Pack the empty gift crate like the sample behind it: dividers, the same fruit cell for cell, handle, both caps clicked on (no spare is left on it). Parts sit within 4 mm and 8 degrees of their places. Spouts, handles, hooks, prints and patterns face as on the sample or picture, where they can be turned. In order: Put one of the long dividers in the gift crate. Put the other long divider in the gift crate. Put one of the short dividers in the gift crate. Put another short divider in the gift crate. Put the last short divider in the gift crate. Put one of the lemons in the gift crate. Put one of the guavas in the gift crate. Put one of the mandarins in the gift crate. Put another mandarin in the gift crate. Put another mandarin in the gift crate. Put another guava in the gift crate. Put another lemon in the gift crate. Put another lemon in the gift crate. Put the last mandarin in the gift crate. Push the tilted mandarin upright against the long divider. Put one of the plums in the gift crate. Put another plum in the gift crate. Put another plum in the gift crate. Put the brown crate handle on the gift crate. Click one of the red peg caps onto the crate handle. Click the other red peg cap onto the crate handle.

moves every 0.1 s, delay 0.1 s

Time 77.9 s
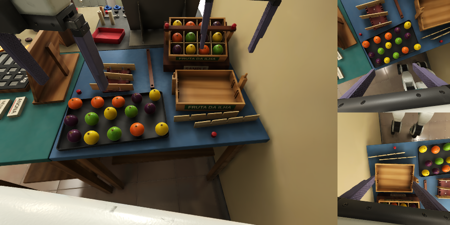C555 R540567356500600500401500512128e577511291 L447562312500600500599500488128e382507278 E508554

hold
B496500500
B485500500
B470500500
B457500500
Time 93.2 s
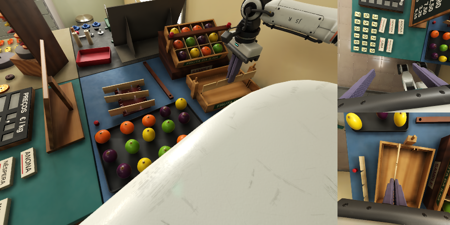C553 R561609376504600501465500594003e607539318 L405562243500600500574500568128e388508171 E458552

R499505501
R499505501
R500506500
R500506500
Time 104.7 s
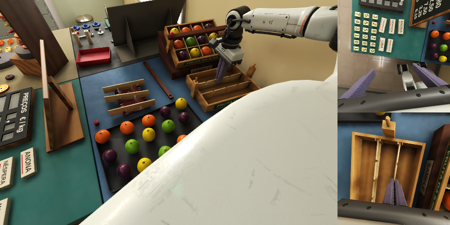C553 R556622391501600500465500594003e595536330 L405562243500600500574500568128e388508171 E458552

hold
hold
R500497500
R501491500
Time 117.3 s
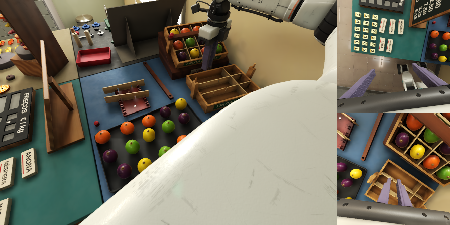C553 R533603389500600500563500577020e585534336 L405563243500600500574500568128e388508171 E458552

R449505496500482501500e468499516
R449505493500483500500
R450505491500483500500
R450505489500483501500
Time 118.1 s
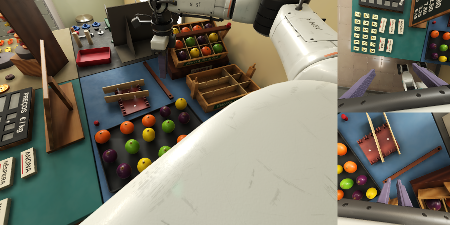C553 R488607380500600499513501599020e554534346 L405562243500600500574500568128e388508171 E458552

R453505482500483501500e464500501
R453505481500483500500e461500499
R452504481501483500500e459502497
R456508482500486501500e463505495
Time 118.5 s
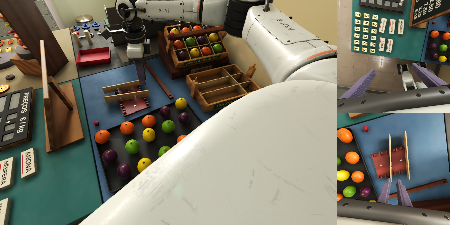C553 R467610371501600499487501599020e536535345 L405562243500600500574500568128e388508171 E458552

R461511484500490501500e466504494
R474513489e476506494
R487512495500498500500
R496509498
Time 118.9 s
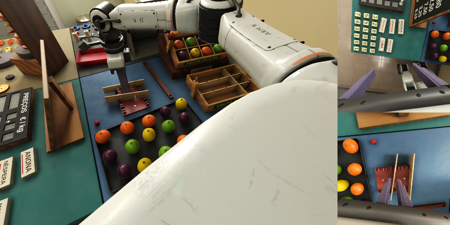C553 R455615366501600499477501597020e525538343 L405562243500600500574500568128e388508171 E458552

hold
hold
hold
hold
R500503501501500501500
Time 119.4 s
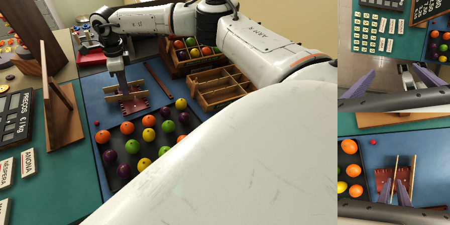C553 R454616366500600499477501597020e525538343 L405563243500600500574500568128e388508171 E458552

R500507501
R501512501
R500515501
R500513501
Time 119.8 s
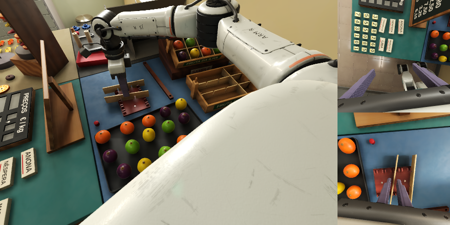C553 R454620366500600500477500597020e525541343 L405563243500600500574500568128e388508171 E458552

R500509500
R500504500
R500501500
hold
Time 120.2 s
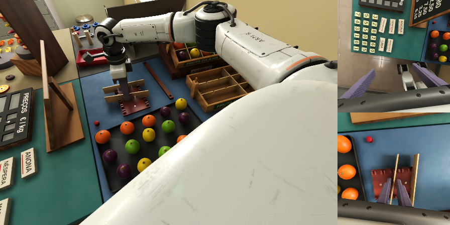C553 R454623366500600500477500597020e525542342 L405563243500600500574500568128e388508171 E458552

hold
R500500500500500500480
hold
hold
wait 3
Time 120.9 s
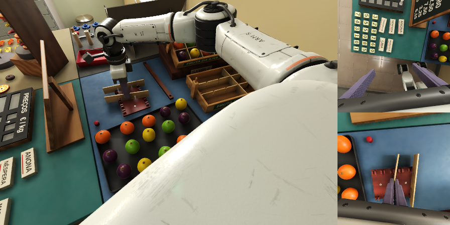C553 R454623366500600500477500597003e525542342 L405563243500600500574500568128e388508171 E458552

R500497500
R500491500
R501482500
R502474501500501500500
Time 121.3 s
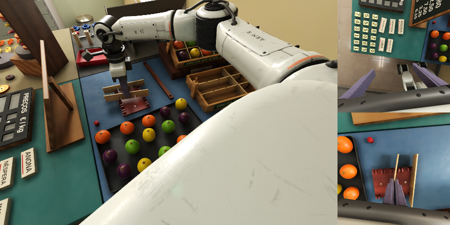C553 R455619366499600500477500597003e526540343 L405563243500600500574500568128e388508171 E458552

R511469502500505500500
R525466504500510500500
R537469506500514499500
R544477507499517499500
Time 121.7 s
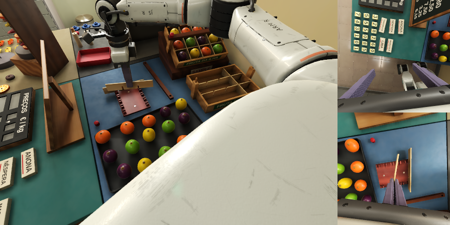C553 R464605368499600501491499600003e537533345 L405563243500600500574500568128e388508171 E458552

R546484507499518499500
R548488507499517499500
R549490507499517498500
R548491507499518498500
